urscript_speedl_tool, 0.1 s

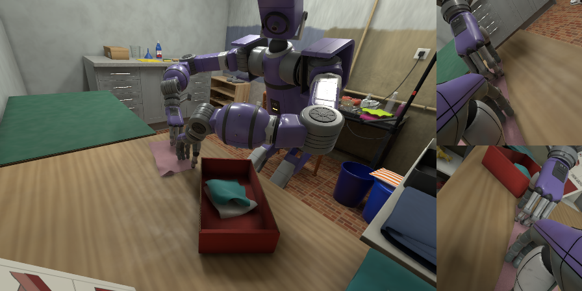R -143 390 773, -3 100 -2, 33 -1 -95, 44, tips 15 17 124, 21 76 126, 4 76 125, -13 77 122. L -71 390 619, -3 100 -1, 52 1 -86, 44, tips 15 -17 124, 21 -77 125, 4 -76 125, -12 -77 122. Base. Camera 406, 4 46 89, 100 -8 0

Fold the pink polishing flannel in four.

speedl(in_tool([0.003, -0.001, 0.005, 0.00, 0.00, 0.00]), a=5) # right
rq_move(138) # right
set_thumb([0.000, 0.000, 0.000]) # right
set_index([0.000, 0.000, 0.000]) # right
set_middle([0.000, 0.000, 0.000]) # right
set_ring([0.000, 0.000, 0.000]) # right
speedl(in_tool([0.000, 0.000, 0.000, 0.00, 0.00, 0.00]), a=5) # left
rq_move(137) # left
set_thumb([0.000, 0.000, 0.000]) # left
set_index([0.000, 0.000, 0.000]) # left
set_middle([0.000, 0.000, 0.000]) # left
set_ring([0.000, 0.000, 0.000]) # left
set_base([0.000, 0.000, 0.00])
